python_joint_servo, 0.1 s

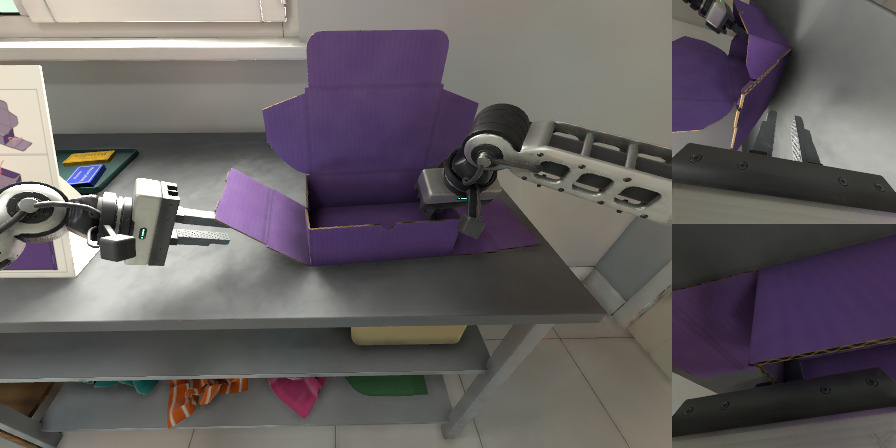R joints 76 57 -76 108 -116 79 -127, 514 -258 19, 42 -2 -91, 4 100 0, 3. L joints 52 54 -54 103 -72 47 -134, 492 107 52, 28 -84 -47, -16 45 -88, 21. Torso joints 221. Base. Head -9 40. Camera 123 -13 354, 76 -12 -64, -16 -99 0
right.servo_j([1.330, 0.993, -1.324, 1.877, -2.025, 1.381, -2.221])
right.gripper.move(0.003)
left.servo_j([0.913, 0.940, -0.948, 1.792, -1.248, 0.822, -2.334])
left.gripper.move(0.021)
torso.move(0.221)
base.move(0.000, 0.000, 0.000)
head.move(-0.158, 0.696)

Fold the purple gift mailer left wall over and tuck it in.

right.servo_j([1.318, 0.995, -1.331, 1.873, -2.026, 1.365, -2.230])
right.gripper.move(0.000)
left.servo_j([0.915, 0.940, -0.949, 1.793, -1.250, 0.824, -2.329])
